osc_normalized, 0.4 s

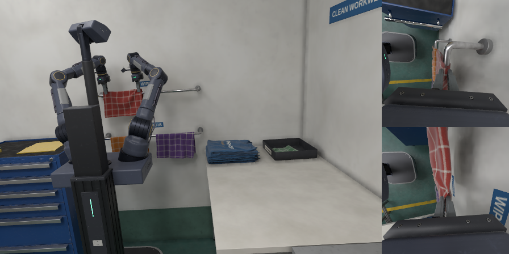R 514 -101 1305, 22 0 -98, 98 3 22, 4. L 510 134 1304, 23 0 -97, 97 2 23, 10. Base. Camera -1278 -549 1420, 97 5 -22, 4 -100 -7

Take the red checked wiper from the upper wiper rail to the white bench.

[-0.001, 0.004, 0.022, 0.000, 0.000, 0.000, 0.90, -0.004, 0.002, 0.023, 0.000, 0.000, 0.000, 0.92, 0.000, 0.000, 0.000]
